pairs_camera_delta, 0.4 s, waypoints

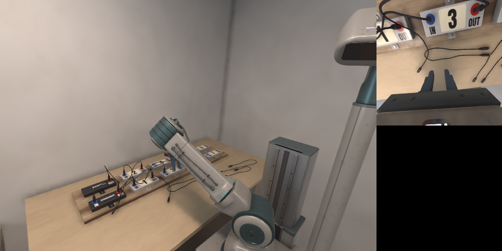R -65 230 995, 12 99 9, 79 -15 59, 26. Base. Camera 646, 4 -95 -30

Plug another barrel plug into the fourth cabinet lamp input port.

position x=-22 y=+54 z=-61 rotation rx=-15.9 ry=+20.4 rz=-1.7 | base forward=+0 left=+0 turn_left=+0.0
